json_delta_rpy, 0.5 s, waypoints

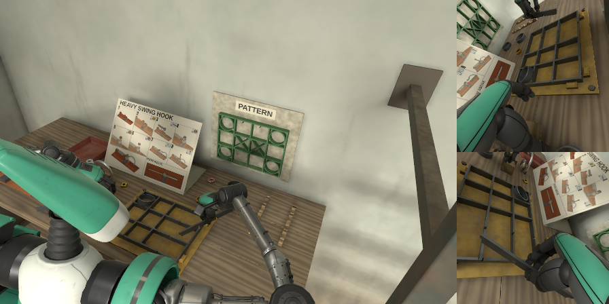R 467 -224 80, 0 -1 -100, 62 78 -1, 0, tips 15 40 124, 23 55 125, 5 54 125, -10 41 58, -20 38 54. L 456 194 77, 0 0 -100, -42 91 0, 88, tips 15 5 124, 23 -98 125, 6 -98 125, -10 -41 63, -21 -39 59. Base. Camera -197 -429 851, 80 18 -57, 26 -96 6

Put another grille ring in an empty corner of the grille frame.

{"right": {"position": {"x": -26.7, "y": 95.3, "z": -8.2}, "rotation": {"roll": 0.4, "pitch": 0.1, "yaw": 26.4}, "thumb": {"thumb_x": 3.3, "thumb_y": 23.8, "thumb_z": -10.7}, "index": {"index_x": -2.5, "index_y": -13.7, "index_z": -6.0}, "middle": {"middle_x": 0.4, "middle_y": -10.7, "middle_z": -6.3}, "ring": {"ring_x": -0.2, "ring_y": 0.1, "ring_z": -0.6}, "little": {"little_x": 0.8, "little_y": -0.1, "little_z": 0.3}}, "left": {"position": {"x": -34.5, "y": 64.0, "z": -30.8}, "rotation": {"roll": 0.2, "pitch": 0.6, "yaw": -4.3}, "thumb": {"thumb_x": 0.0, "thumb_y": 0.2, "thumb_z": -0.3}, "index": {"index_x": 0.0, "index_y": 0.4, "index_z": 0.0}, "middle": {"middle_x": 0.0, "middle_y": -0.2, "middle_z": 0.0}, "ring": {"ring_x": 0.0, "ring_y": 0.6, "ring_z": 2.6}, "little": {"little_x": 0.0, "little_y": -0.1, "little_z": -0.2}}, "base": {"forward": 0.0, "left": -0.2, "turn_left": 0.0}}
